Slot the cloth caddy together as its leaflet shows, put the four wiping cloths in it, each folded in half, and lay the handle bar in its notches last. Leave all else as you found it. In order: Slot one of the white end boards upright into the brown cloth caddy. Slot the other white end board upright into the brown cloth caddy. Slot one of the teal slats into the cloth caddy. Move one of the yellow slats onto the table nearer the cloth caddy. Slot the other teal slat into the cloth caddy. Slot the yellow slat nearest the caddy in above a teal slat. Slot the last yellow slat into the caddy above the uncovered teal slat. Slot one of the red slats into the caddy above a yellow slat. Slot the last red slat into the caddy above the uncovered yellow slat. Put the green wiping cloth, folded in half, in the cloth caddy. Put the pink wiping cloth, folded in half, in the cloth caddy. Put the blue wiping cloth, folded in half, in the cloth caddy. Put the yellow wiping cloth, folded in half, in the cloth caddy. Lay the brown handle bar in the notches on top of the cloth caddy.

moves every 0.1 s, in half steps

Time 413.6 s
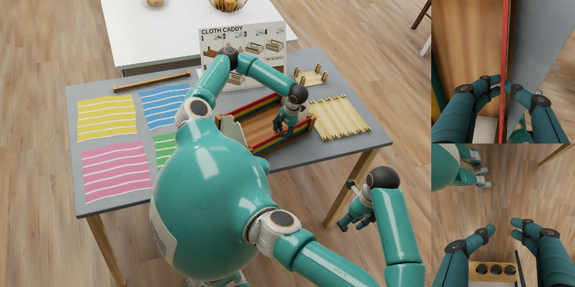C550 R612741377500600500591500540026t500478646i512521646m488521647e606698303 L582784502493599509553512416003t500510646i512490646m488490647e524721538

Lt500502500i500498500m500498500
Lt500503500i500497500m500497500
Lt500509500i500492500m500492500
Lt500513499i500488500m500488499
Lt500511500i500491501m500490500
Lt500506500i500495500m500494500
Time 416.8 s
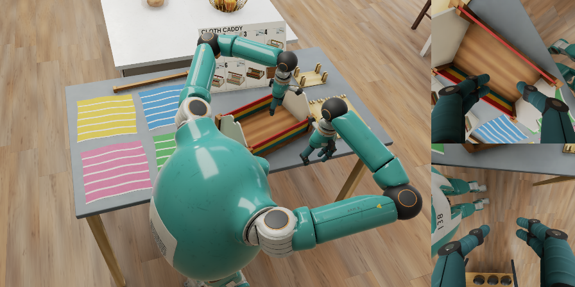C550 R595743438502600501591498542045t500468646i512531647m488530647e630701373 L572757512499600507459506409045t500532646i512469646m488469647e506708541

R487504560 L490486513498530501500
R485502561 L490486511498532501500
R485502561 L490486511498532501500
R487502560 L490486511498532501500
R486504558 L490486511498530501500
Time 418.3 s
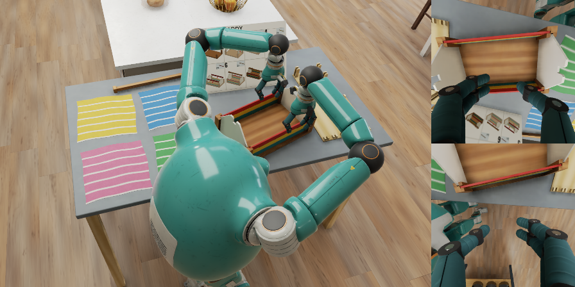C550 R586745475503600501590497542045t500468646i512531647m488530647e615700407 L566748519501600501409501458045t500532646i512469646m488469647e495705541

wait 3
R500502500
L503500501
R500502500
hold
hold
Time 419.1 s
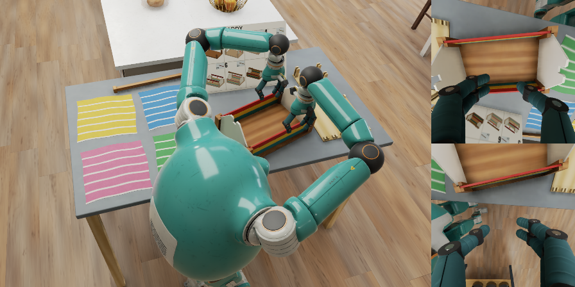C550 R586745475503600501591497542045t500468646i512531647m488530647e616700407 L566748519501600501409501458045t500532646i512469646m488469647e495705541

hold
B500500502
B501499507
B501497514
B502495522
B503494530
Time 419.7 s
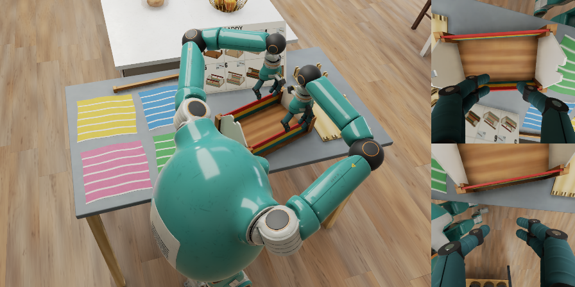C550 R584745477503600501589497545045t500468646i512531647m488530647e617700410 L563748520501600501411501455045t500532646i512469646m488469647e491705540

B504493537
B504492543
B505490550
B505489556
B506488561
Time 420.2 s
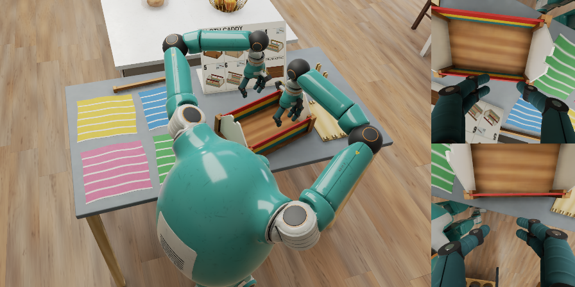C550 R577745484502600502581497559045t500468646i512531647m488530647e619700424 L549748524501600501419502441045t500532646i512469646m488469647e473705530

B507488565
B507487570
B508486574
B508485577
B508485579
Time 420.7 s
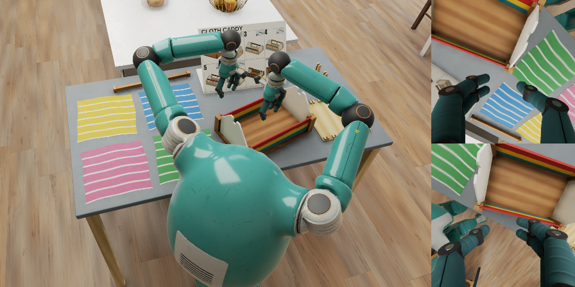C550 R560745493502600502560497580045t500468646i512531647m488530647e619700447 L522748523501600501440502420045t500532646i512469646m488469647e449705509

B508485580
B509484582
B509484582
R502500499501500502500 B508485582
B508485580
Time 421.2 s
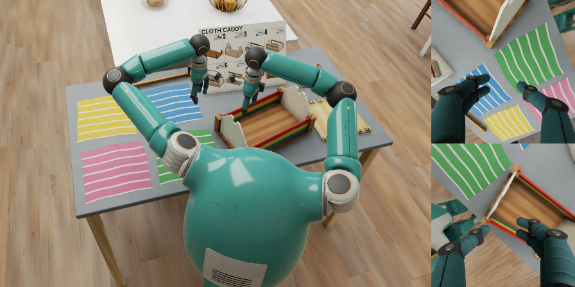C550 R543745497501600503535497594045t500468646i512531647m488530647e611700472 L498748515500600502465502406045t500532646i512469646m488469647e430705478

B508485578
B508485576
B508486573
B507487569
B506488564
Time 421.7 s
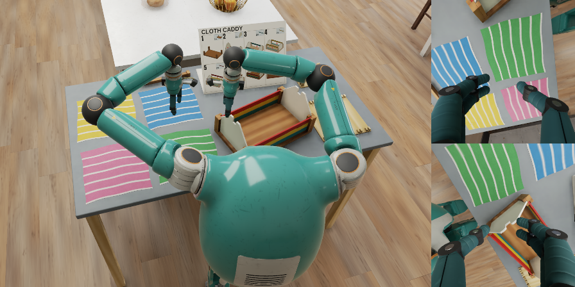C550 R523745496499600503504497600045t500468646i512531647m488530647e597700491 L474748499500600502496502400045t500532646i512469646m488469647e422705446

B506489559
B506490554
B505491548
B504492541
B503493534
